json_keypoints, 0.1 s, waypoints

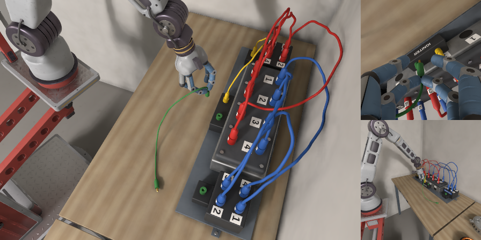R 516 -522 147, 15 -38 -91, 94 -22 24, 33, tips 18 -25 147, 18 24 147, -18 7 144, -18 -7 143. Base. Camera 30 -827 852, 41 34 -85, 64 -77 1
{"arm": {"points": [497.9, -476.9, 256.9, 490.6, -516.3, 140.8, 540.6, -528.0, 153.6], "thumb": [18.4, -24.6, 146.6], "index": [18.4, 24.3, 146.7], "middle": [-18.4, 7.4, 143.5], "ring": [-18.4, -7.2, 143.1]}, "base": [0.0, 0.0, 0.000]}

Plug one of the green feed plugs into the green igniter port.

{"arm": {"points": [503.8, -522.8, 237.1, 481.7, -572.3, 126.8, 534.6, -573.3, 129.4], "thumb": [18.4, -24.7, 146.5], "index": [18.4, 24.4, 146.7], "middle": [-18.4, -11.4, 132.7], "ring": [-18.4, 11.5, 132.3]}, "base": [-0.5, -0.1, 0.000]}
